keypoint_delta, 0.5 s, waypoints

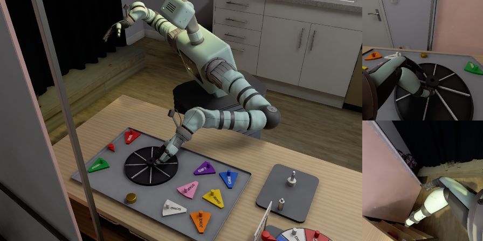R -368 670 1642, -27 42 -87, -84 34 42, 81, tips 13 -10 103, 18 89 104, 3 90 105. L -104 834 912, -72 69 6, 9 0 100, 32, tips 13 -9 105, 12 -70 106, 5 -37 62. Base. Camera 881, -1 59 81, 100 2 0

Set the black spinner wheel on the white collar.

R500500500 L489511498501501507499501498i500500500m500500499 B500500500
